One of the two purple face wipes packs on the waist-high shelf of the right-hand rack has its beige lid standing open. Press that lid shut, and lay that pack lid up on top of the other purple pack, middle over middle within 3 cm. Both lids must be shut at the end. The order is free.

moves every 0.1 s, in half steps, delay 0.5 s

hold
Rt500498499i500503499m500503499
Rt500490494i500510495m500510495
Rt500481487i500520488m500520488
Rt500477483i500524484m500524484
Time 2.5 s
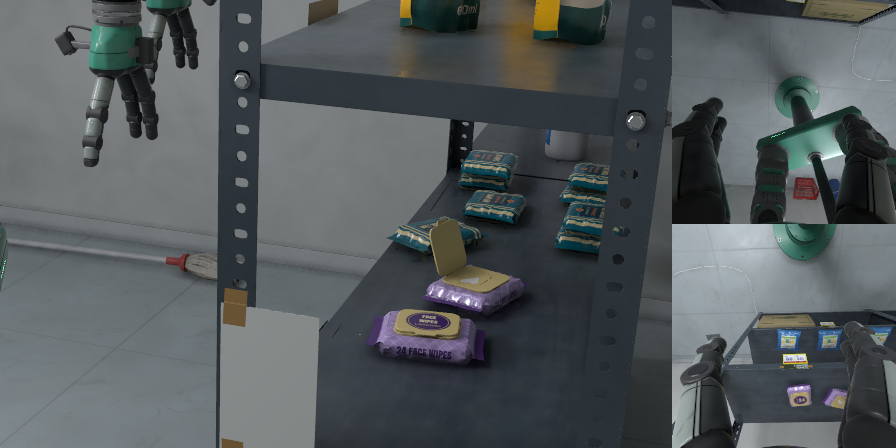C518 R435586594500600500528500596126t500425646i512574647m488574647e376509614 L438581691500600500472500404126t500575645i512426647m488426647e380511713

Rt500482485i500520486m500520486
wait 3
R502502502500502498500t500500501i500499500m500499500
R516508511498516494500t500506505i500493504m500493504 L502500504
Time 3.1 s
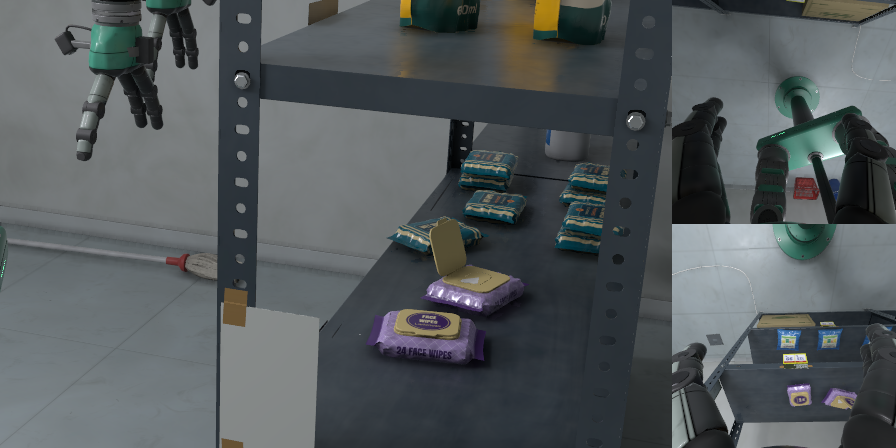C518 R435586594500600500528500596126t500405632i512595635m488595635e376509614 L438581691500600500472500404126t500575645i512426647m488426647e380511713

R533514521496534488500t500512510i500487508m500487508 L504500508500498500500
R553524534497552480500t500502501i500499501m500499501 L505500514500496500500
R566530545497566472500t500508505i500493504m500493504 L507500520500494500500
R576534551501574466500t500502502i500496502m500496502 L509500526500492500500
R578534551503578462500i500496502m500496502 L509500530500492500500
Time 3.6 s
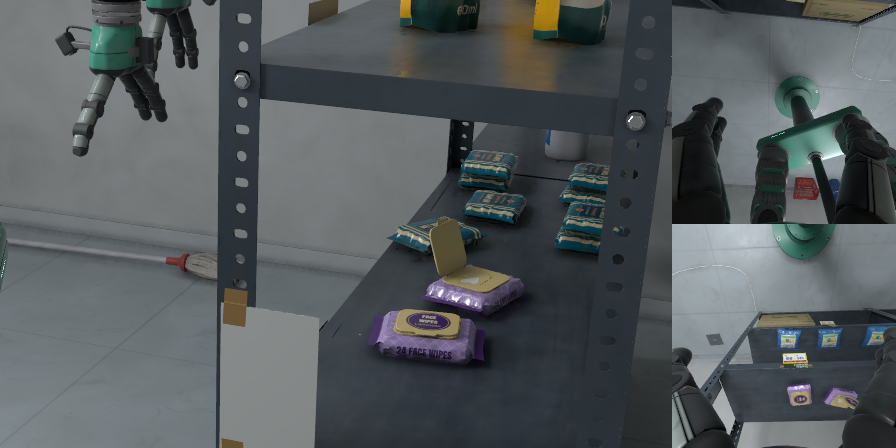C518 R435587594501600500530500595126t500399626i512601630m488601630e375509614 L438581691500600500472500404126t500575645i512426647m488426647e380511713

R580538551508578460500t500501502i500498502m500498502 L509500534500492500500
R582536553512576458500t500503502i500496503m500496503e520548597 L511500534500490500500
R580538553518574457500t500512506i500488506m500488506e520556593 L511500536500490500500
R578538551520572455500t500501501i500499500m500499500 L509500536500490500500
R580536553522570453500 L509500534500492500500
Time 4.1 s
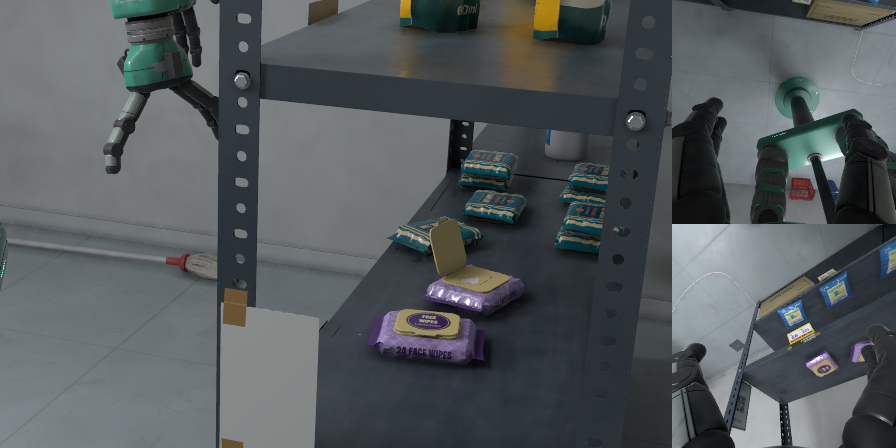C518 R455595606524597490580486558126t500408634i512590636m488590636e380515635 L440581697500600500477500403126t500575645i512426647m488426647e381511717

R582538553526568453500 L507500532500492500500
R580540553530566451500 L505500528500492500500
R580538553532562449500 L505500522500494500500
R580536551532558447500i500501500m500501500e525586567 L503500516502496500500
R580536547534556447500e530592561 L502500512
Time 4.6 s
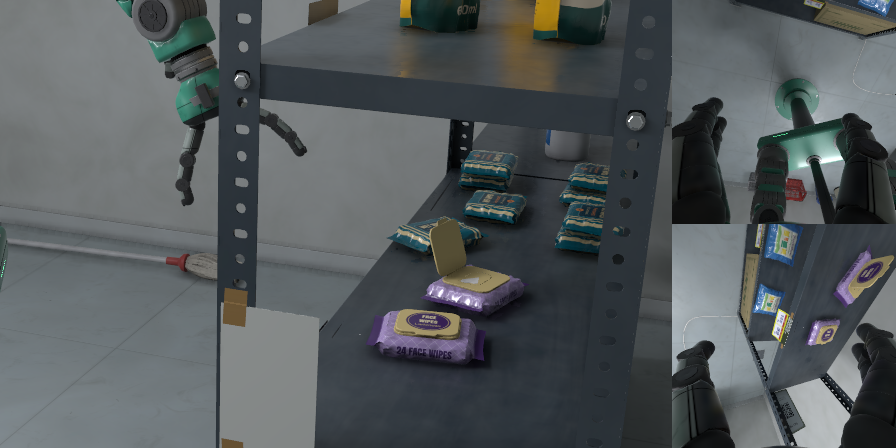C518 R475604619546586480588452498126t500414638i512584639m488584639e386527655 L443581706500600500485500401126t500575645i512426647m488426647e382511721

R571536537534546455500e534582547
R561530524529536463500e535562527
R555530516527534469500e537542515
R556530510527532471500e544530506
R556530506529530473500e548522498
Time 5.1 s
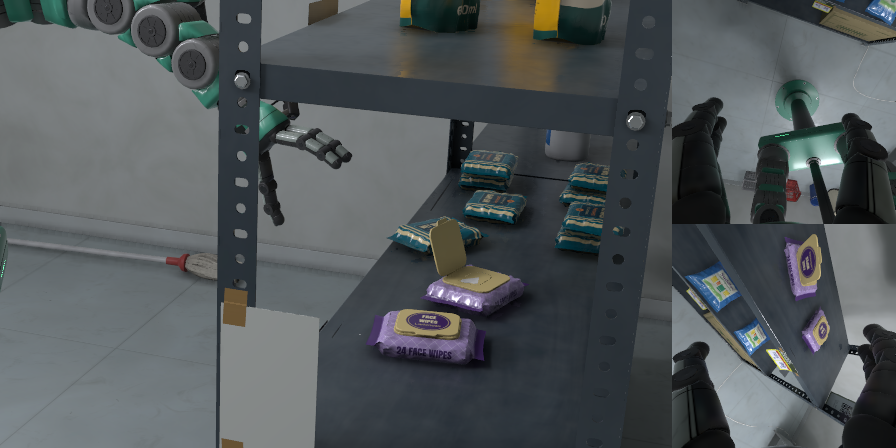C518 R500615633567566467535432436126t500410636i512589637m488589637e396554680 L444581713500600500491500400126t500575645i512426647m488426647e383511725

R554530502529528475500e550518494
R554532496527530475500e554520490
R558532492529532475500e561520484
R562534488531532475500e567520477
R563536482531532477500e571520469
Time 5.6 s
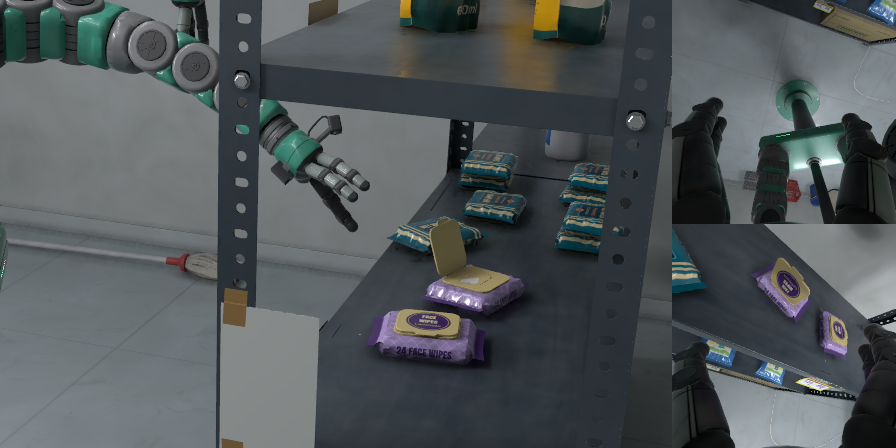C518 R514621637572556459495445416126t500410636i512589637m488589637e404566684 L444581713500600500491500400126t500575645i512426647m488426647e383511725

R555530482527530479500e563518466
R547526484523524483500e555516468
R527514487514514489500e533508479
R512506496
hold
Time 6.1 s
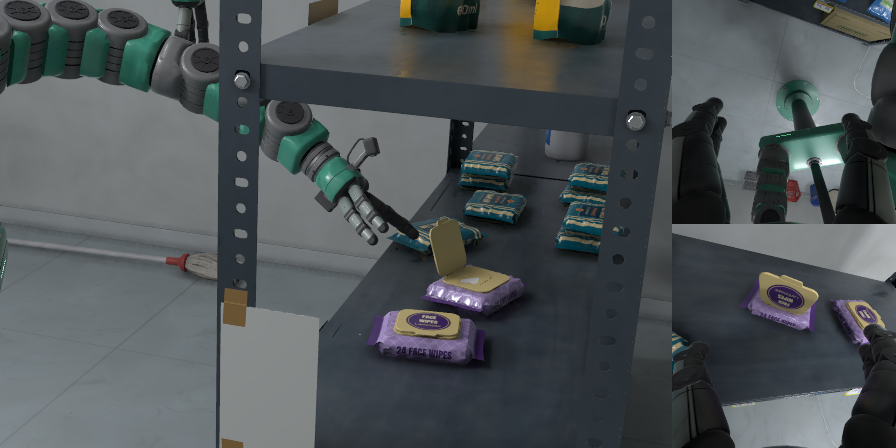C518 R530630635571552452459474412126t500410636i512589637m488589637e420572681 L444581713500600500491500400126t500575645i512426647m488426647e383511725

hold
R514514489
R533526475e537508469
R545530466500498500500e554506458
R549528464t500504502i500497502m500497502e554508452
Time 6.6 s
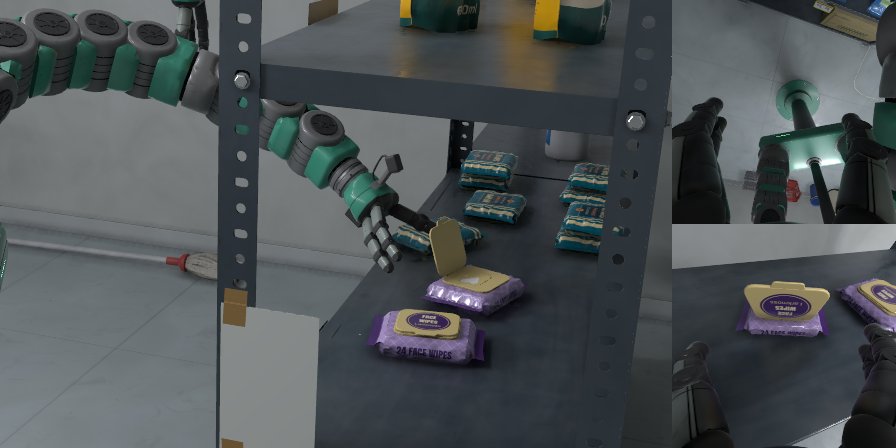C518 R538634632568551448444491417126t500410636i512589637m488589637e431575675 L444581713500600500491500400126t500575645i512426647m488426647e383511725

R547522466t500509506i500491506m500491506e550508454
R541508472t500512508i500488508m500488508e540502459
R533506473t500511507i500488507m500488507
R527502477500498500500t500511504i500487504m500487504
R517500487t500510502i500487502m500487503
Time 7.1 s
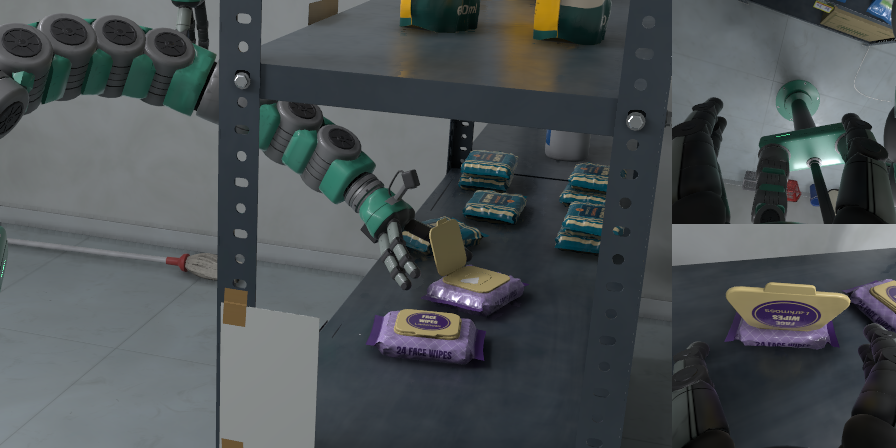C518 R547640625568552448445490417126t500411637i512588638m488588638e442578666 L444581713500600500491500400126t500575645i512426647m488426647e383511725

Ri500490501
Ri500489500m500488501
Rt500504501i500488500m500498501
Rt500503501i500488500m500499501
Rt500499501i500488500
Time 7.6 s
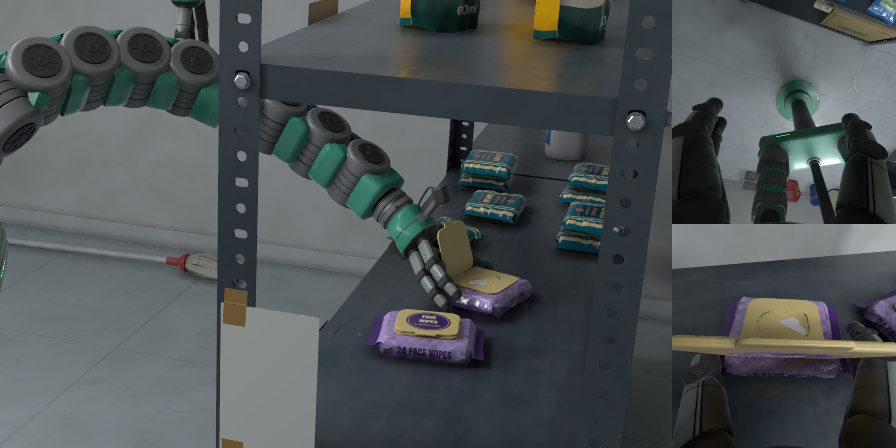C518 R555642619568552449445490417126t500426645i512572646m488574645e449579659 L444581713500600500491500400126t500575645i512426647m488426647e383511725

Rt500506502i500498501m500490502
Rt500513503i500496501m500485503
Rt500519504i500492501m500482503
Rt500516503
Rt500514502i500492500m500485502
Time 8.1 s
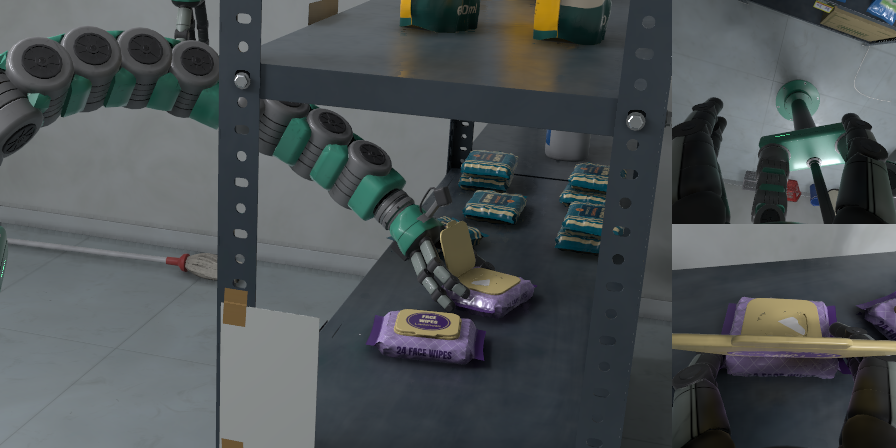C518 R555642619569552449446490417118t500428645i512554646m488572646e450579658 L444581713500600500491500400126t500575645i512426647m488426647e383511725

Rt500513501i500492500m500486502
Ri500492500m500486502
Rt500512500i500491500m500485501
Rt500512500i500491500m500485501
Rt500512500i500490499m500485500
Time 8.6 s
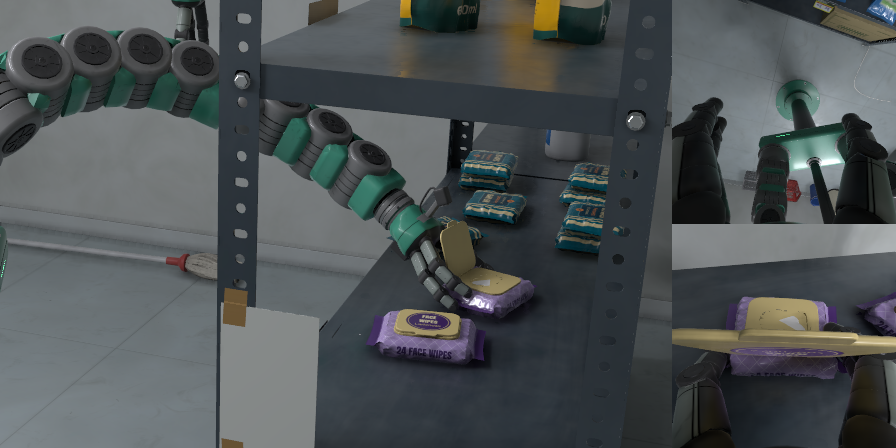C518 R555642619569552449446490417103t500437647i512551647m488564647e450579658 L444581713500600500491500400126t500575645i512426647m488426647e383511725

Rt500513500i500490499m500485500
Rt500513500i500489499m500485500
R500498502t500513500i500489500m500485501
R500488502t500513500i500489500
R500472500t500513499i500489499m500485500
R496452500t500513500i500489499m500485500
R490438500t500514500i500491499m500484500
R474440497t500512500
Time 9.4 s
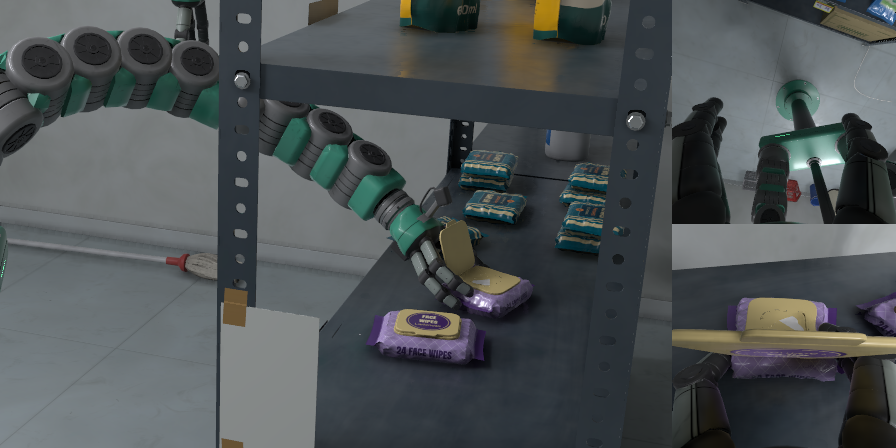C518 R555642619569552449446490417088t500445646i512545646m488555646e450579658 L444581713500600500491500400126t500575645i512426647m488426647e383511725

R458454498t500509500i500496500m500487500
R456472498t500507500i500498500m500489500
R466482499t500505500i500499500m500490500
R480494497t500504500m500491500
R494500500t500504500i500501500m500492500
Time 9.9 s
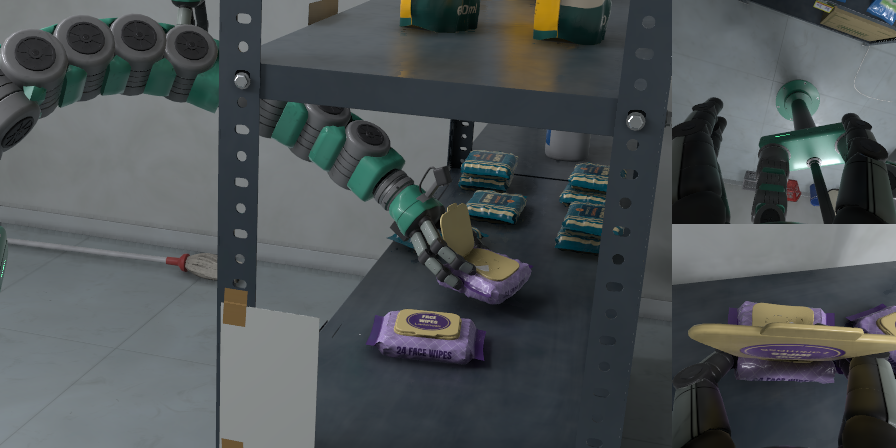C518 R553631619569552449446491416077t500450646i512536646m488552647e446569659 L444581713500600500491500400126t500575645i512426647m488426647e383511725

Rt500504500m500492500
Rm500492500
Rt500505500m500492500
Rt500505500
hold
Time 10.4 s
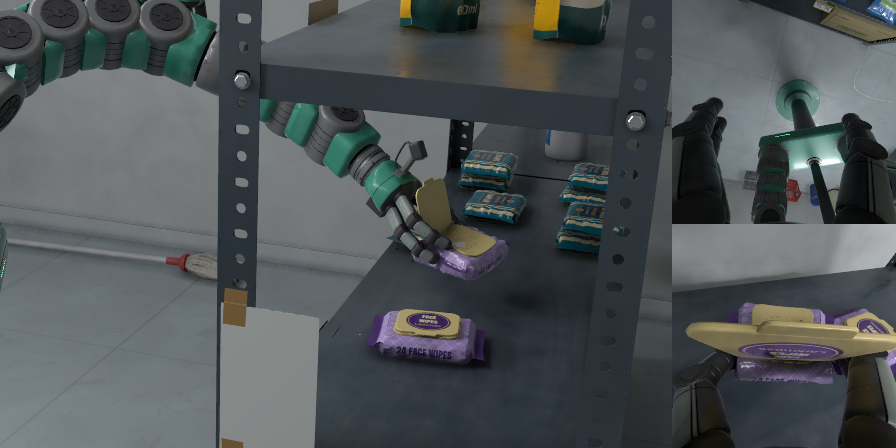C518 R545625619569551449446490417079t500448646i512536646m488552647e439565663 L444581713500600500491500400126t500575645i512426647m488426647e383511725

hold
Ri500501500
hold
Rt500505500m500492500
hold
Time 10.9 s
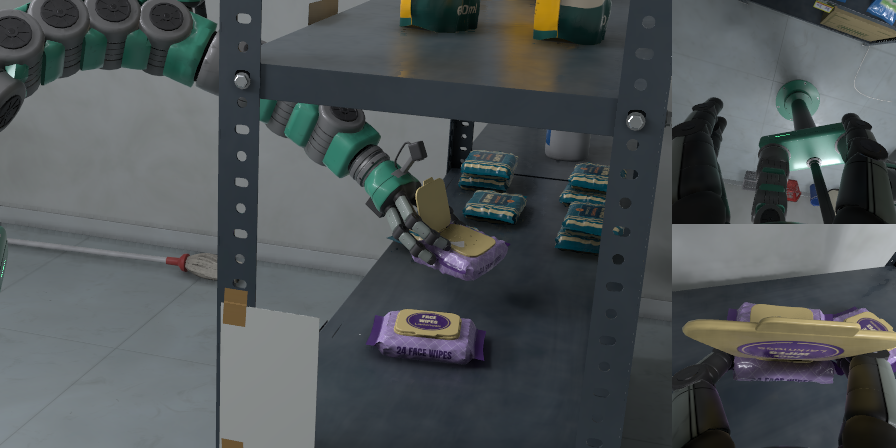C518 R545625619569552449446490417083t500445645i512538646m488553646e439565663 L444581713500600500491500400126t500575645i512426647m488426647e383511725

hold
Rt500505501
hold
R496498492
R491500476
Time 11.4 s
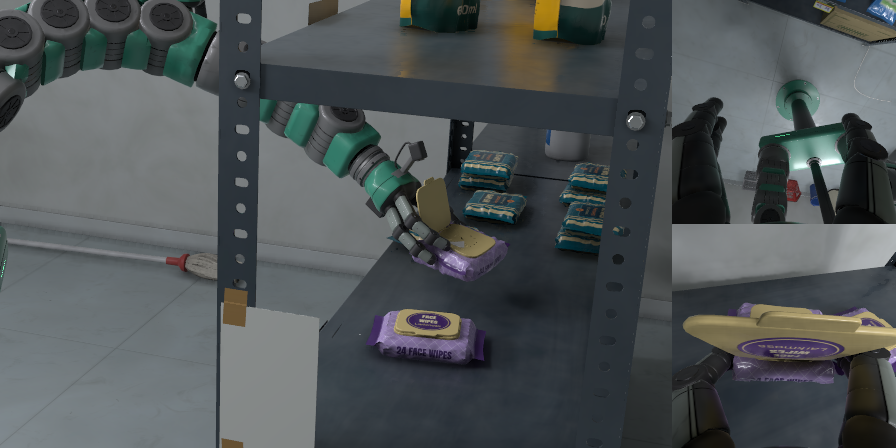C518 R545625619569552449446490417084t500445645i512539646m488554646e439565663 L444581713500600500491500400126t500575645i512426647m488426647e383511725

R484500453e491502486
R477500429
R471498411
R470498407500502500500
R468500407
R468500407
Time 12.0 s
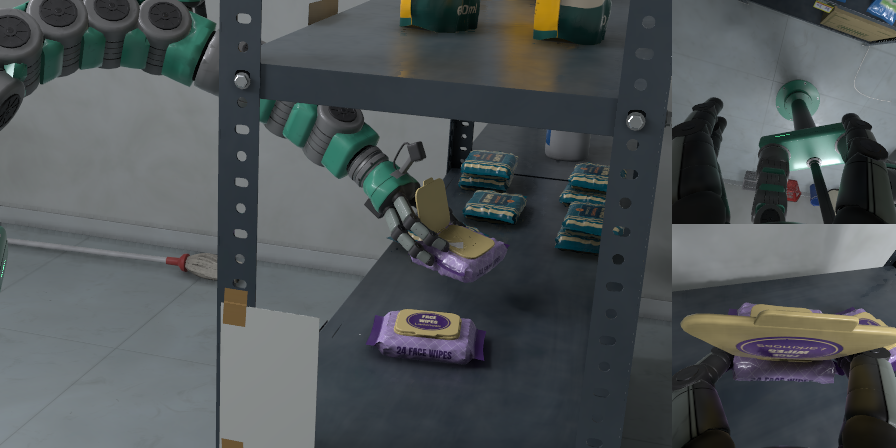C518 R544626615569552449446490417085t500444645i512539646m488554646e438565661 L444581713500600500491500400126t500575645i512426647m488426647e383511725

R471504417
R478516435
R486522457
R495524480
R498520494t500504501i500502501m500494501
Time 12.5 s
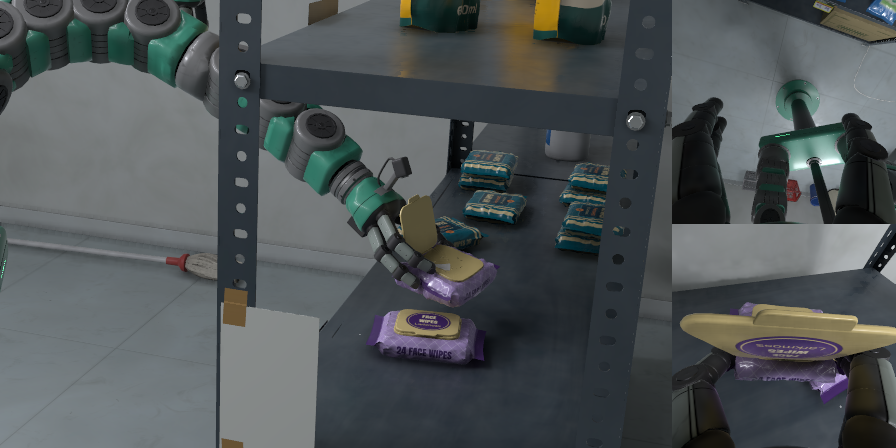C518 R537625594569552449445490417085t500444645i512539646m488554646e437561652 L444581713500600500491500400126t500575645i512426647m488426647e383511725

R498512500t500494502i500515502m500504502
R498506500t500484501i500528501m500514501
Rt500483499i500530499m500515500
Rt500488499i500522498m500515499
Rt500493498i500513497m500510498
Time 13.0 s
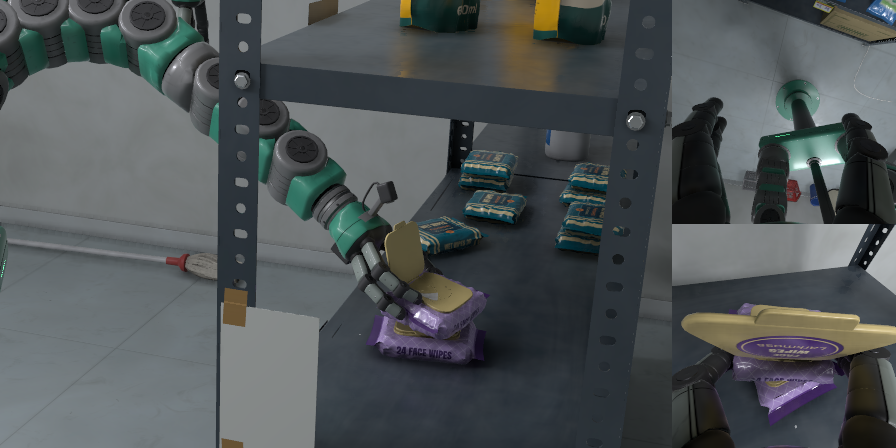C518 R532630579569552449445490417085t500444645i512539646m488554646e438562644 L444581713500600500491500400126t500575645i512426647m488426647e383511725

Rt500496499m500504499
Ri500502499
Rt500499500
R496492504t500501500
R488474510
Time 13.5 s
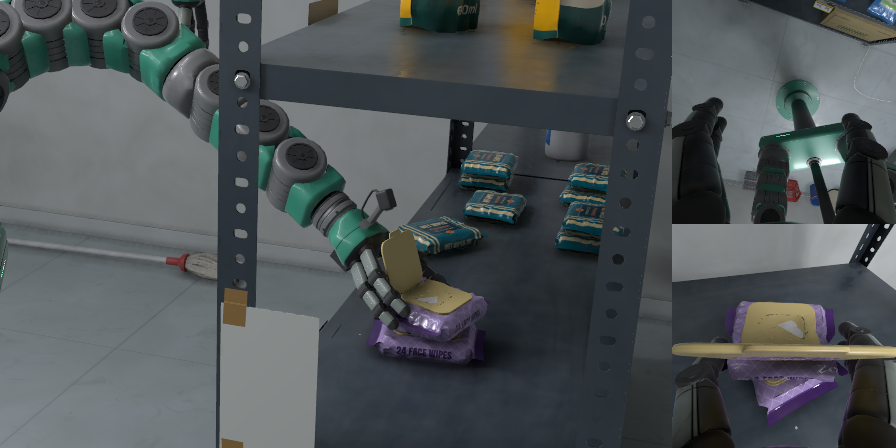C518 R531631578568552448445490417126t500425645i512572647m488574646e438564645 L444581713500600500491500400126t500575645i512426647m488426647e383511725

R473460521502500498500
R453452534506498496500
R444450550508496494500
R448456564510496492500
R469466573512496492500
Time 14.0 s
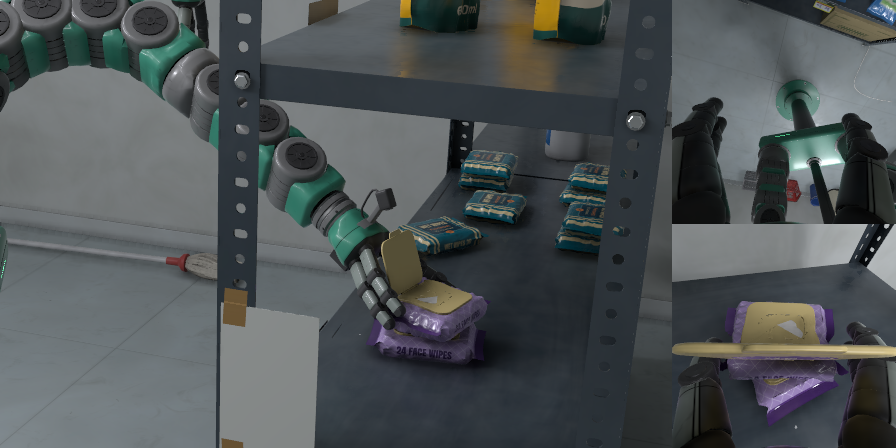C518 R531631579568552449445490417126t500423644i512575646m488576646e438563645 L444581713500600500491500400126t500575645i512426647m488426647e383511725

R509482578512496494500
R533494573508498496500
R534498557506498498500
R525500537
R511502516502498500500
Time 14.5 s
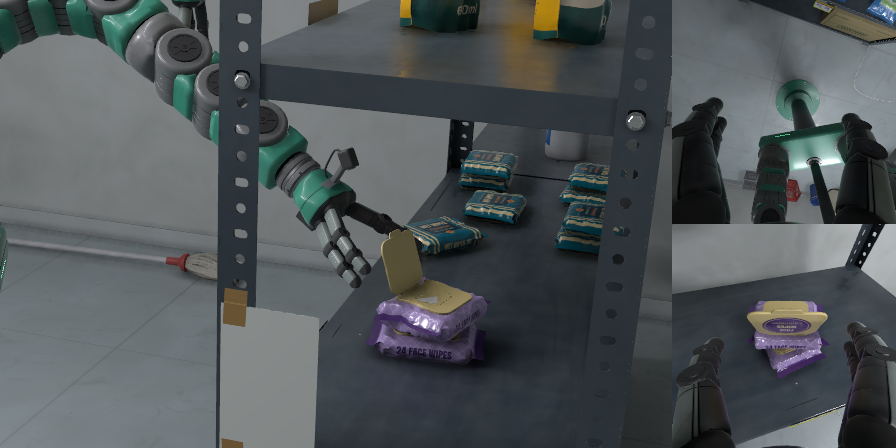C518 R519619590572551453447498415126t500424644i512575646m488576646e423552651 L444581713500600500491500400126t500575645i512426647m488426647e383511725

hold
hold
R519494485
R539488469
R554480460
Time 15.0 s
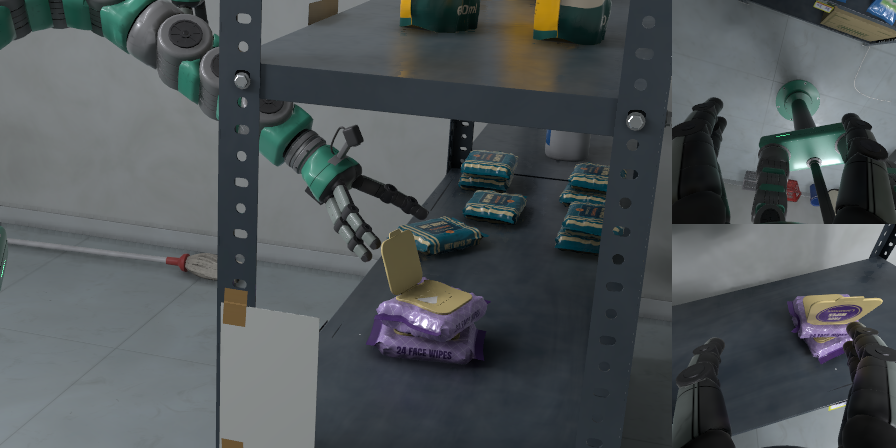C518 R524617606575552459449505414126t500424644i512575646m488576646e421551658 L444581713500600500491500400126t500575645i512426647m488426647e383511725

R564474458
R566488454
R566508454
R556530460
R545546470
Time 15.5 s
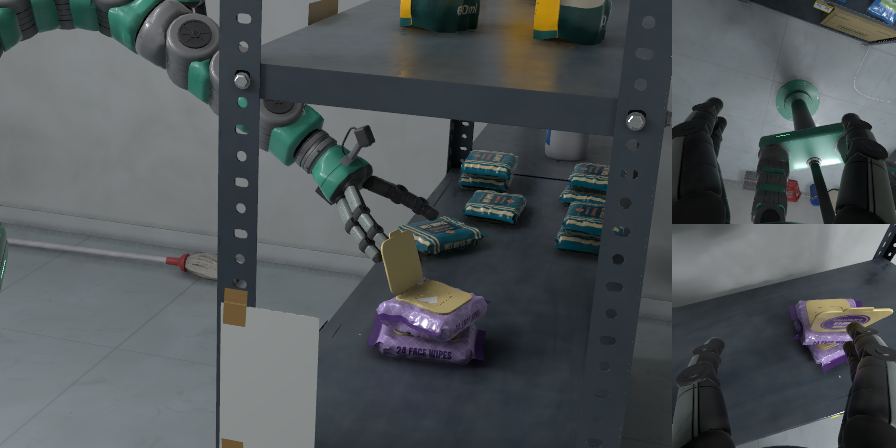C518 R529616603575552459449505414126t500424644i512575646m488576646e425550654 L444581713500600500491500400126t500575645i512426647m488426647e383511725

R525550483
R510536494
R502520498
R496504500m500499500
R484476505
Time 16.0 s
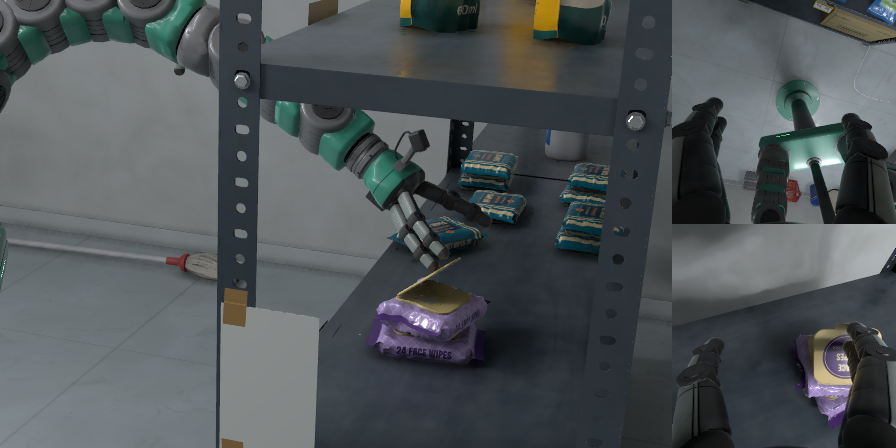C518 R547617591574553459449505414126t500424644i512575646m488576646e442555639 L444581713500600500491500400126t500575645i512426647m488426647e383511725

R465454513
R435458520500498504500
R413476525500498510500
R403486526498496512500
R401486526498496510500
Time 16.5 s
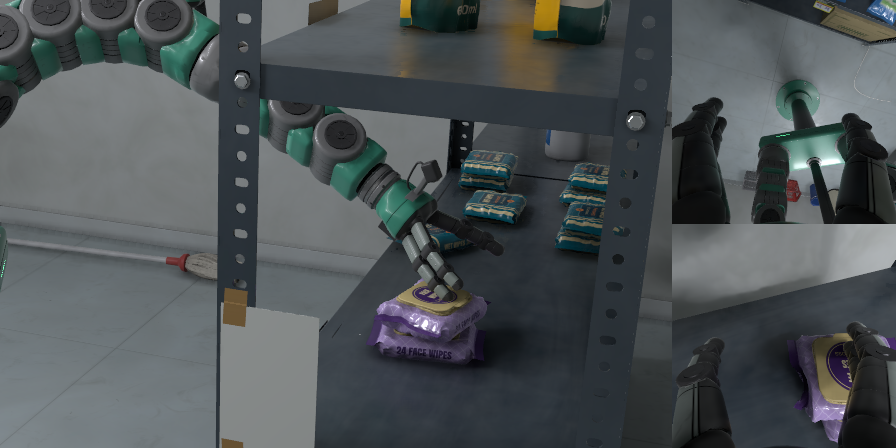C518 R548622590575552459449505414126t500424644i512575646m488576646e442558640 L444581713500600500491500400126t500575645i512426647m488426647e383511725

R401490526500498512500
R405488526500498512500
R423492521498498510500
R445494516500498508500
R472500509
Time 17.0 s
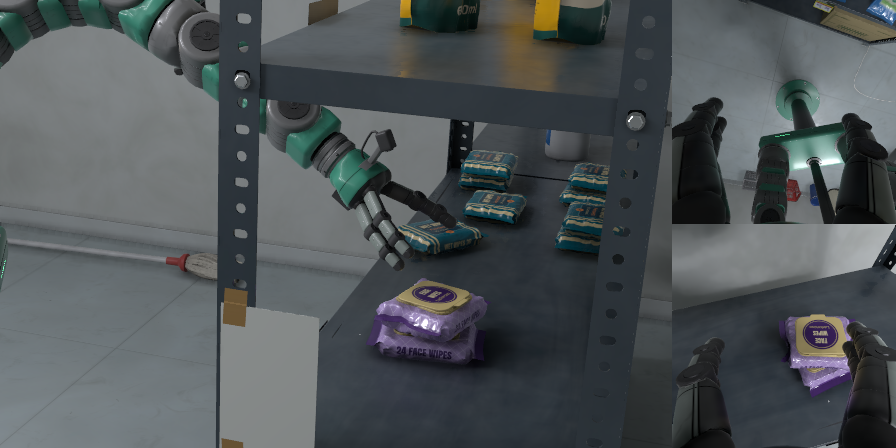C518 R530614595574554461452503413126t500424644i512575646m488575646e428546644 L444581713500600500491500400126t500575645i512426647m488426647e383511725

hold
hold
hold
R500498500
hold
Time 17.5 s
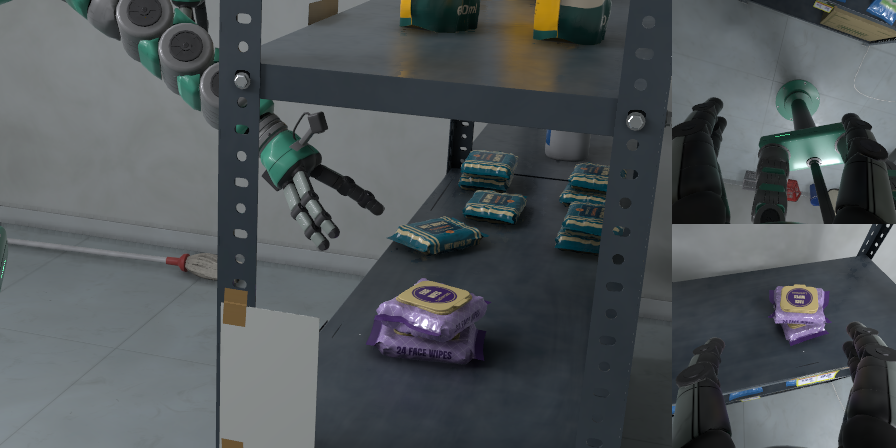C518 R507613601571559462454498411126t500424644i512575646m488575646e408538648 L444581713500600500491500400126t500575645i512426647m488426647e383511725

R500498500
R500498500
hold
hold
hold
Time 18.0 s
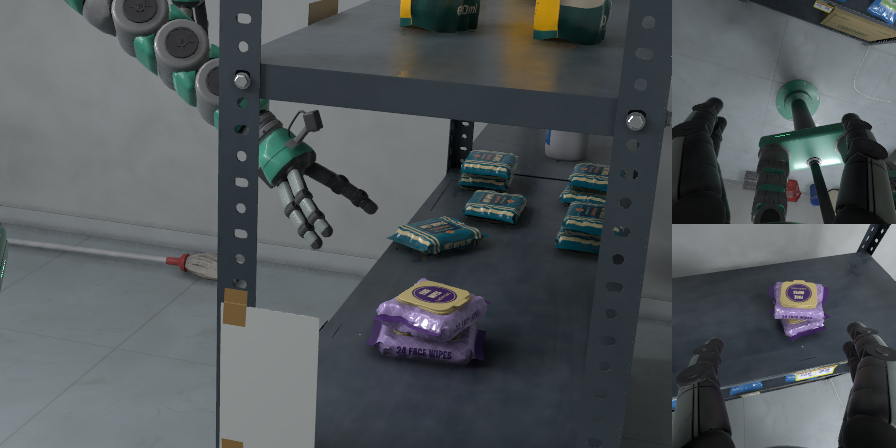C518 R507612601571560462454498411126t500424644i512575646m488575646e408537648 L444581713500600500491500400126t500575645i512426647m488426647e383511725

hold
hold
hold
hold
hold
hold
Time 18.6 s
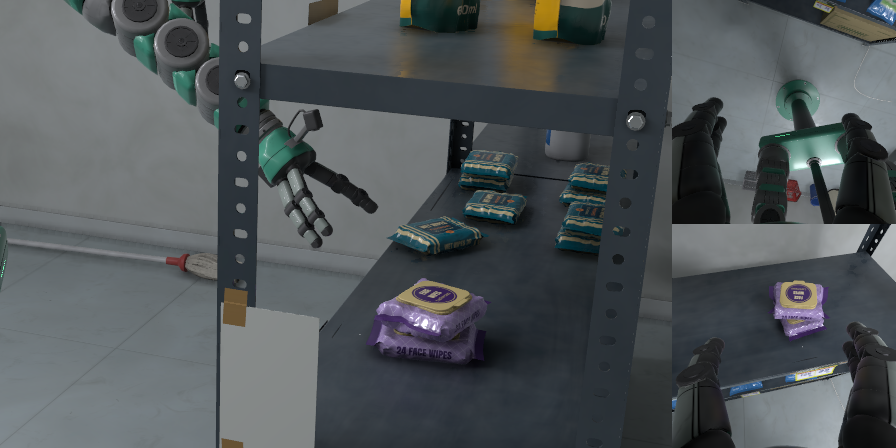C518 R507612601571560462454498411126t500424644i512575646m488575646e408537648 L444581713500600500491500400126t500575645i512426647m488426647e383511725

hold
hold
hold
hold
hold
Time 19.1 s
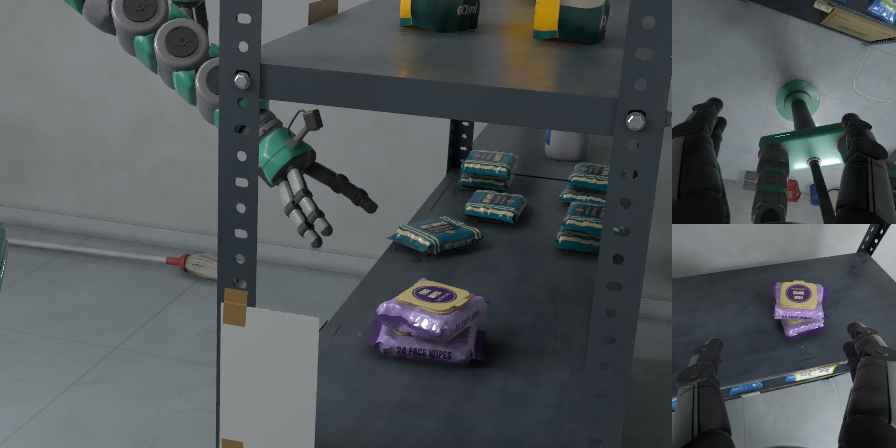C518 R507612601571560462454498411126t500424644i512575646m488575646e408537648 L444581713500600500491500400126t500575645i512426647m488426647e383511725

done
